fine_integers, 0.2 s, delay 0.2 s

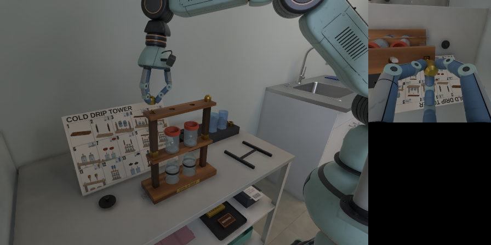R 428 451 374, -10 17 -98, 49 87 10, 18, tips 0 -14 146, 15 10 146, -16 10 145. Base. Camera -106 705 568, 74 -52 -42, -57 -82 3
42817,45089,37412,-7546,-29026,-2055,1849,0,-1444,14556,1529,992,14575,-1650,957,14545,0,0,0

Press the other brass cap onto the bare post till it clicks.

42688,44990,36670,-7543,-29124,-2169,2208,0,1368,12749,-1889,-1182,11672,1880,-986,11722,0,-11,0
